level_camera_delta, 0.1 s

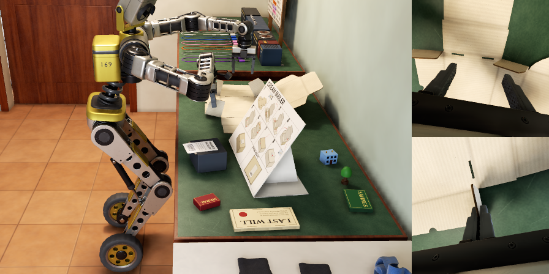R 58 849 2045, 17 98 4, -1 4 -100, 2. L 198 781 2309, 0 100 0, 100 0 -10, 80. Base. Camera 915, 1 44 90, 100 -3 0

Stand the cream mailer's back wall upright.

R486500500500500500498 L500500500500500500499 B500500500
